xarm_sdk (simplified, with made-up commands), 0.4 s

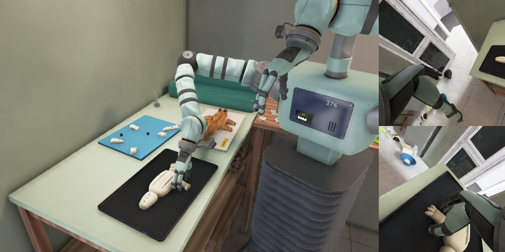R 477 -244 876, 0 0 -100, 94 34 0, 42, tips 12 11 105, 17 66 105, 4 66 105. L 467 26 1266, 0 0 -100, -100 0 0, 81, tips 13 10 103, 18 -89 104, 3 -90 105. Base. Camera 936 278 1474, -60 -65 -47, -74 67 2
right.set_servo_cartesian([477.2, -244.0, 876.0, 179.8, -0.1, 109.7])
right.set_gripper_position(445)
right.move_thumb(12.5, 11.2, 104.7)
right.move_index(17.4, 65.6, 105.1)
right.move_middle(3.7, 66.5, 105.4)
left.set_servo_cartesian([466.8, 25.8, 1265.5, -179.9, 0.0, -90.0])
left.set_gripper_position(850)
left.move_thumb(12.7, 10.3, 103.3)
left.move_index(17.8, -89.0, 104.3)
left.move_middle(3.4, -89.5, 105.2)
base.move(0.0, 0.0, 0.0)

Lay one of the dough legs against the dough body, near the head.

right.set_servo_cartesian([477.2, -244.6, 885.8, 179.9, -0.1, 109.7])
right.set_gripper_position(382)
right.move_thumb(13.0, 13.0, 105.1)
right.move_index(17.6, 65.9, 105.4)
right.move_middle(3.7, 66.3, 105.7)
left.set_servo_cartesian([467.0, 25.5, 1265.5, -179.9, 0.0, -90.0])
